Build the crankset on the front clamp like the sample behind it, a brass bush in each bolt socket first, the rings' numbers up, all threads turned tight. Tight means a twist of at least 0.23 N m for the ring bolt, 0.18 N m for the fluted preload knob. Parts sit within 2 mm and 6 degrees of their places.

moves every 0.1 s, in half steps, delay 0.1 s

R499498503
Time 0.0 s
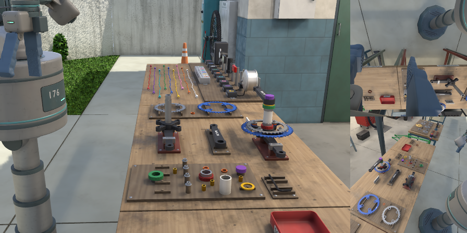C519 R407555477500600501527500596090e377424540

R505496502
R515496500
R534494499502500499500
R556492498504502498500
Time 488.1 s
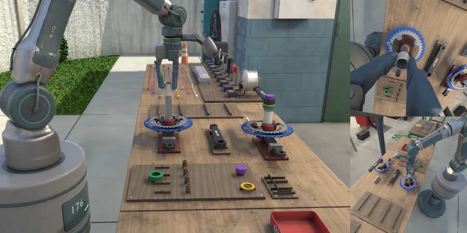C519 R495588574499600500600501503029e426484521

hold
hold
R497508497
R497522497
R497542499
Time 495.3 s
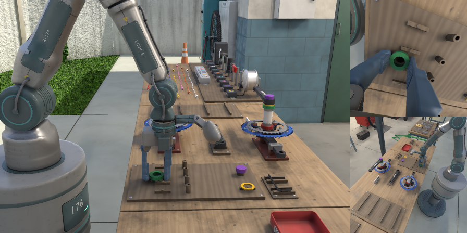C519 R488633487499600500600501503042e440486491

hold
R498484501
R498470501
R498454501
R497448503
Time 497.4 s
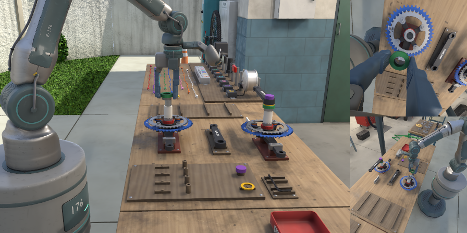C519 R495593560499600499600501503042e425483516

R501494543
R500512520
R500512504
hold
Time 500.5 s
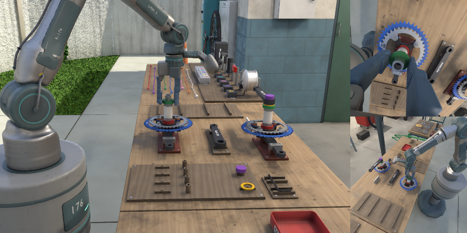C519 R496603574499600499600501503042e432487525

hold
R497500499500500500510
hold
hold
hold
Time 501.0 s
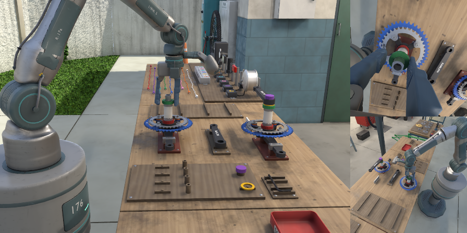C519 R496603574499600499600501503051e432488525

hold
R501496497
R504492498
R502478499
R499462498
R497448497
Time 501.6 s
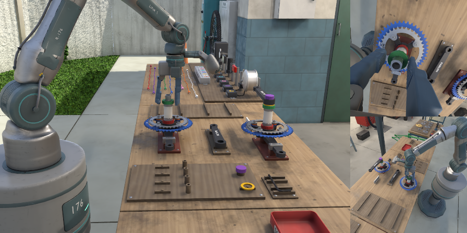C519 R497602574499600499600501503052e432488524

R498448494
R509470479500494500500
R521500457501484497500
R538526426501474497500
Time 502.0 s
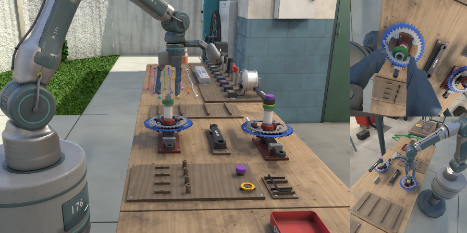C519 R498593572500600500600500505052e429485522

R551534403500466496500
R559538391500460496500
R558538389500460496500
R558538389500460496500
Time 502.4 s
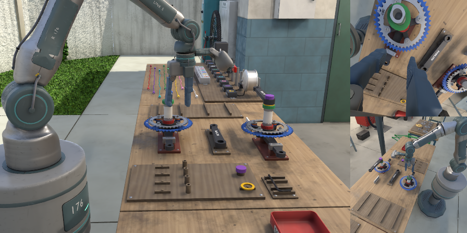C519 R508600554502600501596498528052e434486516

R558538389502460495500
R558538389502460495500
R558538389500460496500
R558538389500460496500
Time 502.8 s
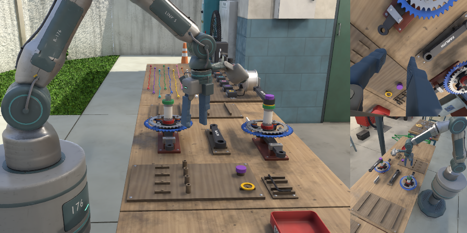C519 R520608531503600504583495555052e442488508

R558538389502460495500
R558538389502460495500
R558538389502460495500
R557538392503460497500
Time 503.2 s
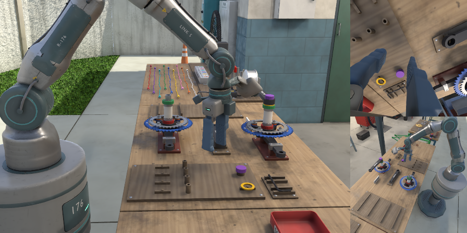C519 R532617507504600507563492577052e453495498

R553536398501462497500
R546530412501468497500
R537524428501474497500
R524516449501482497500
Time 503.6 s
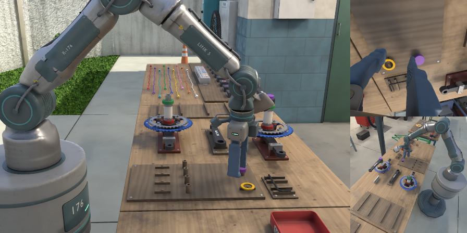C519 R544625486503599510540489591052e464504487

R515508468501488497500
R506502484
hold
hold
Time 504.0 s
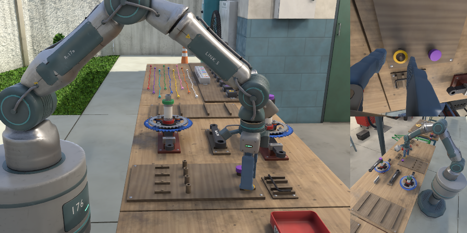C519 R548628478503599512531487594052e468508483

hold
hold
hold
R499496503
hold
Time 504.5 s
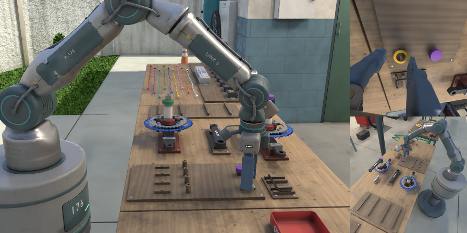C519 R548628478504599512531488594052e468508483

hold
hold
R497498499
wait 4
R496504502500500500494
R496510502
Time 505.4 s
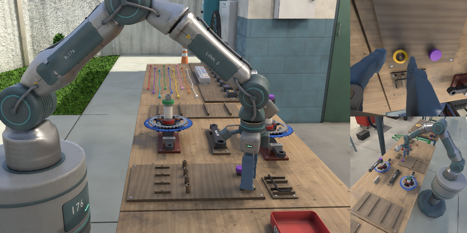C519 R548628478504599512531488594052e468508483

R498518501
R498520501
R497514499
R497508499
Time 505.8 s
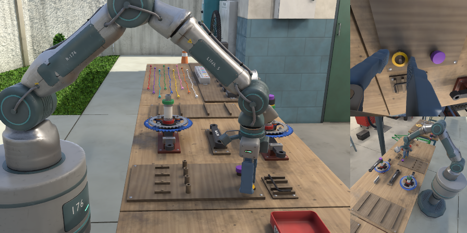C519 R548632479503599512531488594046e469510483

hold
hold
R497496499500500500488
hold
